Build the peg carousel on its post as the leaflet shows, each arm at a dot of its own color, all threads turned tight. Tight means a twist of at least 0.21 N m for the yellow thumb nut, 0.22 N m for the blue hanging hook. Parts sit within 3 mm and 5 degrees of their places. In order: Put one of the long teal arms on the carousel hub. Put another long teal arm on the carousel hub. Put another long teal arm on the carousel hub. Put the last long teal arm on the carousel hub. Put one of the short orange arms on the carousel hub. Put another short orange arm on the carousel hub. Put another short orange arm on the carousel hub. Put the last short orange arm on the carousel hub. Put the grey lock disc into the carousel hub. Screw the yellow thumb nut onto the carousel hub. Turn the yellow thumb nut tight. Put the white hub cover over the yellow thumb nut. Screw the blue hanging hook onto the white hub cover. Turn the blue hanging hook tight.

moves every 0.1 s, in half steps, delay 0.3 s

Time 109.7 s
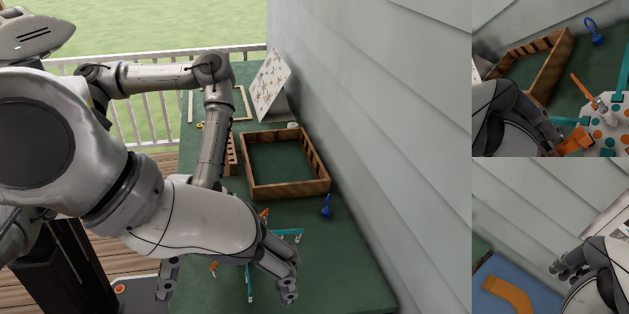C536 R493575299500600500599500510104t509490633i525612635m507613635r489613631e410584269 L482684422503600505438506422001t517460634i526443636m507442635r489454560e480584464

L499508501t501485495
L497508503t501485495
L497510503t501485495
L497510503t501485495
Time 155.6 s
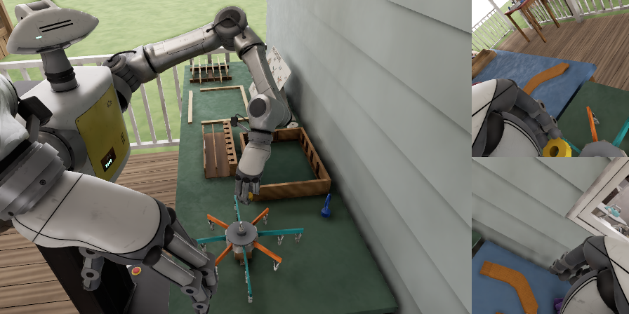C536 R470575300500600500599500487104t509490633i525612635m507613635r489613631e380585290 L502651411499600500537501593024t515470634i526430636m507431635r489453560e499567509

Lt499488497
Lt499488497
Lt499488497
Lt499488497
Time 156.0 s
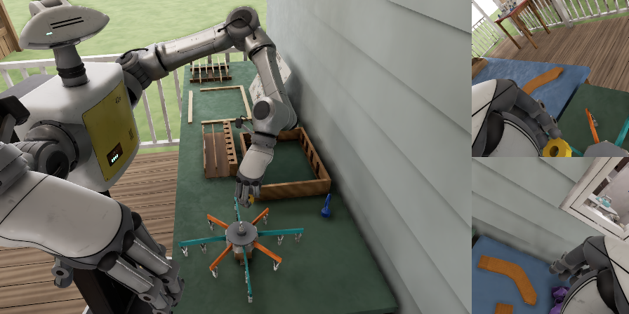C536 R465575299500600500599500483104t509490633i525612635m507613635r489613631e377585293 L502651409499600500541500591024t515470634i526430636m507431635r489453560e502567508

Lt499488497
Lt499488497
Lt499488497
Lt499488497
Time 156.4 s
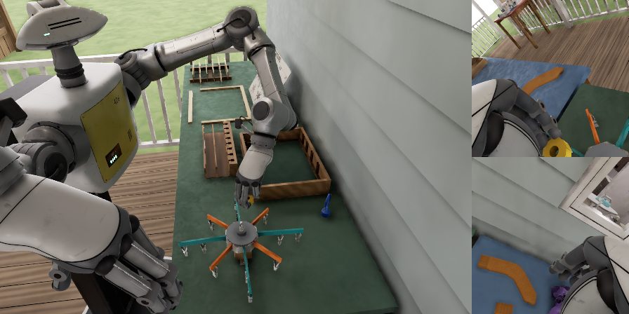C536 R465575299500600500599500483104t509490633i525612635m507613635r489613631e377584293 L502651409499600500541500591024t515470634i526430636m507431635r489453560e501567509

L497500503t499488497
L498516504t499488497
L500536503t499488497
L500554500t498488497
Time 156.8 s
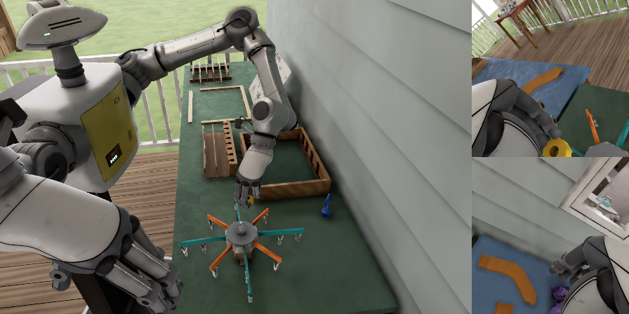C536 R465575299500600500599500483104t509490633i525612635m507613635r489613631e377585293 L502651409500600500541500591024t515470634i526430636m507431635r489453560e501567509

L499564499499502499500t498488497
L497560500t498488497
L497544500t498488497
L497522503t498488497
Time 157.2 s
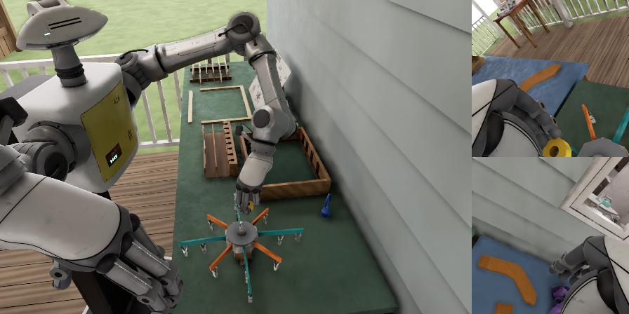C536 R465575299500600500599500483104t509490633i525612635m507613635r489613631e377585293 L502658409499600500541500591024t515470634i526430636m507431635r489453560e503572507

L497504503t498488497
Lt498488497
Lt498488497
Lt498488497
